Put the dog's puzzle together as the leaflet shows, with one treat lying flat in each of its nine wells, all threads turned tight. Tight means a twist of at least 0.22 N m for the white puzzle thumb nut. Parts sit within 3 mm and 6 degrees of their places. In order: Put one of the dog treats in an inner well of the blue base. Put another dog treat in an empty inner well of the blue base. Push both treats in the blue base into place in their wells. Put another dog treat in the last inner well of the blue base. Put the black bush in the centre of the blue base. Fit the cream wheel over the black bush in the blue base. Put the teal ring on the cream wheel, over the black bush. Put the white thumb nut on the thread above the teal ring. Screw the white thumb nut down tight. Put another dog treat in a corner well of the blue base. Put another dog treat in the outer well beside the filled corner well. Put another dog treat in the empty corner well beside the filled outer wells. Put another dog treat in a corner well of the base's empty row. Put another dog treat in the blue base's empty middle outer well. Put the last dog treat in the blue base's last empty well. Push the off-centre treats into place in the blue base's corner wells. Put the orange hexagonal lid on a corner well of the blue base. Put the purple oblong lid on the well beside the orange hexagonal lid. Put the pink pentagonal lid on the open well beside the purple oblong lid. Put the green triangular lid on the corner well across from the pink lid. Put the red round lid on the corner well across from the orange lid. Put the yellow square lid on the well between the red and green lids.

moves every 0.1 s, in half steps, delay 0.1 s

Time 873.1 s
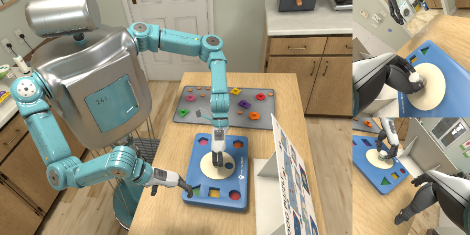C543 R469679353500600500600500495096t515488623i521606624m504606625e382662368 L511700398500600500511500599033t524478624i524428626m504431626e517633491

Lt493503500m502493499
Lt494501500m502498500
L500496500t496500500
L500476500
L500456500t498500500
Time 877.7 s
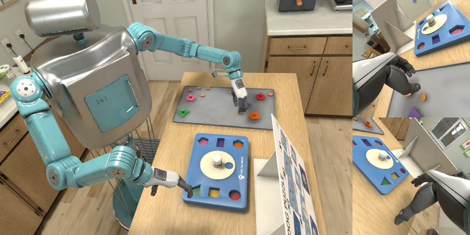C543 R469679353500600500600500495096t515488623i521606624m504606625e382661368 L546700471500600499467501594031t515476624i524430625m506430625e488655543

L513530526
L504510508501498498500
hold
hold
hold
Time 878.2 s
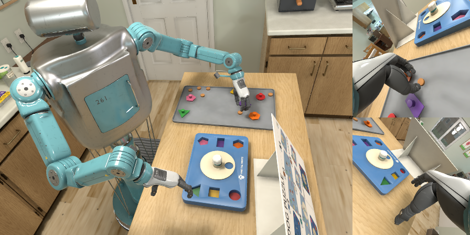C543 R469679353500600500600500495096t515488623i521606624m504606625e382661368 L549706478500600500463500593031t515476624i524430625m506430625e486656544

L500532500498500499500t500496500i500505500m500505500
L500558500496500499500
L498552499t500496500i500505500m500505500
L500528500t500496500i500505500m500505500
Li500505500m500505500
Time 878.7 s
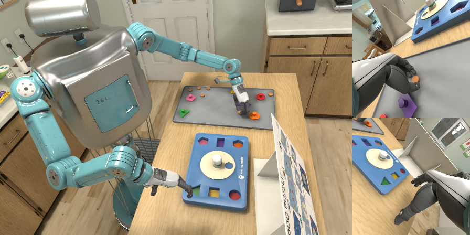C543 R469679353500600500600500495096t515488623i521606624m504606625e382661368 L549715478500600498463502593023t515473624i524435625m506434625e484659542

Lt499497500i500505500m500505500
Lt500496500i500506500m500505500
Lt500499500i500501500m500501500
Lt500495499i499503499m500502499
Lt500489497i499504498m500503498
L498496499t501487496i499506497m499505497
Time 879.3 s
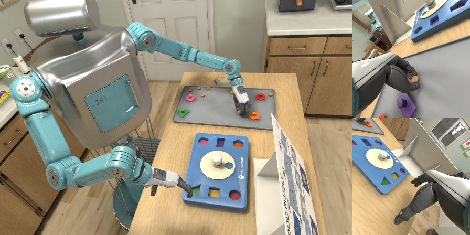C543 R469679353500600500600500495096t515488623i521606624m504606625e382661368 L549715478501600498463502593017t516472624i524439626m507440626e484660542

L498482496
L496466476500496500500t501487497i499507498m500506498
L488460454500492500500m500506498
L483464429500490500500
L481470412500488500500
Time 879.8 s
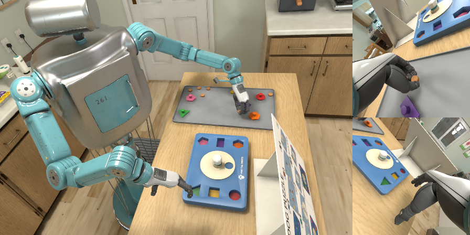C543 R469679353500600500600500495096t515488623i521606624m504606625e382661368 L548710473500600499460501592015t515470624i524440625m506440625e486659542

L477474401500488500500e517526447
L474480399500486500500
L475484397500486500500
L475488397500486500500
L476494400500486500500
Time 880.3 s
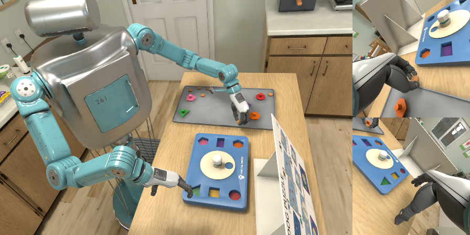C543 R469679353500600500600500495096t515488623i521606624m504606625e382661368 L542703448500600499450501586015t515470624i524440625m506440625e490665527

L478502407500486500500
L482512424500490500500
L485520442500492500500
L491526470
L498524490
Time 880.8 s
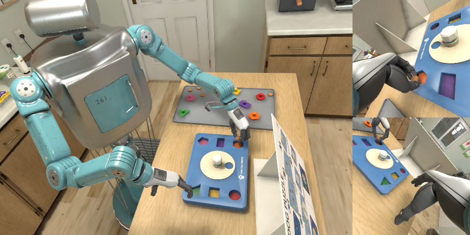C543 R469679353500600500600500495096t515488623i521606624m504606625e382661368 L537705425500600500440500580015t515470624i524440625m506440625e491671508

L500514500
L499506502
hold
hold
L500500500
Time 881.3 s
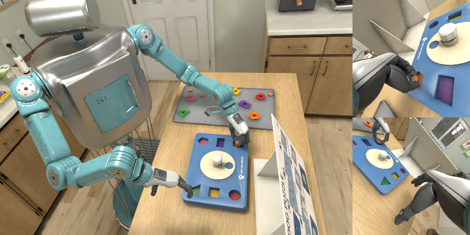C543 R469679353500600500600500495096t515488623i521606624m504606625e382661368 L537708424500600500440500580015t515470624i524440625m506440625e490672507

L498502499
hold
hold
hold
L501500498
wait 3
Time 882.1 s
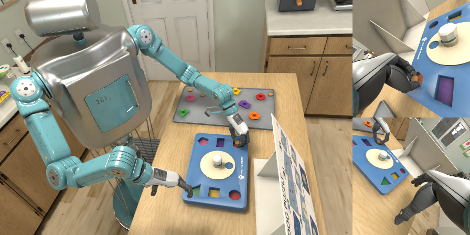C543 R469679353500600500600500495096t515488623i521606624m504606625e382661368 L537708424500600500440500580015t515470624i524440625m506440625e489672507

Lt500493498i499504499m500503499
Lt500499500i500501500m500501500
Lt500501500i500499500m500499500
Lt500502500i500498500m500498500
Lt500502500i500497500m500497500
Lt500502500i500497500m500497500
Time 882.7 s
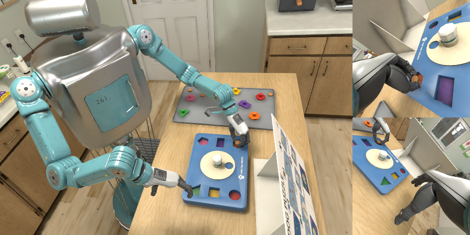C543 R469679353500600500600500495096t515488623i521606624m504606625e382661368 L536708424500600500440500580019t515472624i524438626m506438625e489672507

Lt500506500i500492500m500492500
Lt500504500
hold
hold
hold
hold
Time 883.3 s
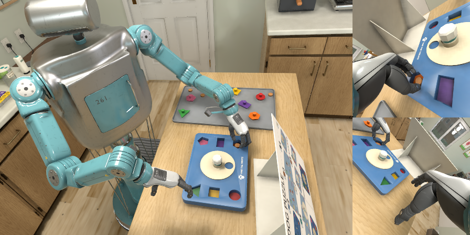C543 R469679353500600500600500495096t515488623i521606624m504606625e382661368 L537708424500600500440500580032t515477624i524430626m506430625e489672507

L499490504500502500500i499499500
L496474515500506500500
L489466535500514500500
L479470563500522500500
L473478587500528500500i500501500
